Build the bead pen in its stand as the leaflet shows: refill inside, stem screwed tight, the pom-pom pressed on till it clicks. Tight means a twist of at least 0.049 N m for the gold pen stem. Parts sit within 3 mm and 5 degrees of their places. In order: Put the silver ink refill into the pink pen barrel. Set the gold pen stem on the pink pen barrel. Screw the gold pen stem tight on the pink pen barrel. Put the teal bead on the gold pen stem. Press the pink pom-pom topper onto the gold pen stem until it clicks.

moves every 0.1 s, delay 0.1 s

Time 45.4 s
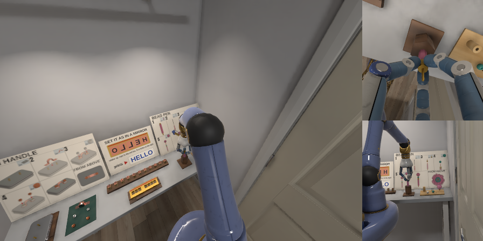C536 R505655381500600500594500534008t500488646i512504646m490507646e514551310

R501500500500516500500
R501500500500516500500t500512493i480497489m514488490
R501500500499517500500t500514492i478496487m516487488
R501500500499516500500t500515492i477496487m517486488
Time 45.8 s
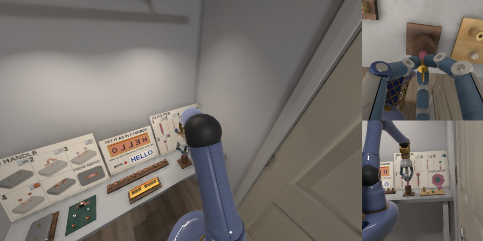C536 R505655381500600501599500510009t500488646i512504646m490507646e512551310

R501500500500512500500i476496487
R501500500500508500500
R500500500500500500500
Ri476497487m516485487
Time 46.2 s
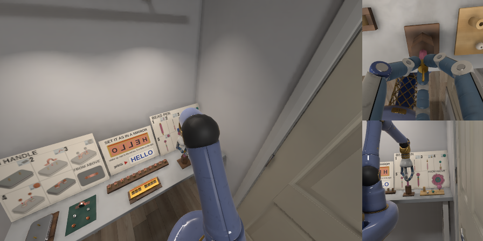C536 R505655381500600500600500492009t500488646i512503646m489507646e511551310

hold
hold
hold
Ri476498487m517485487
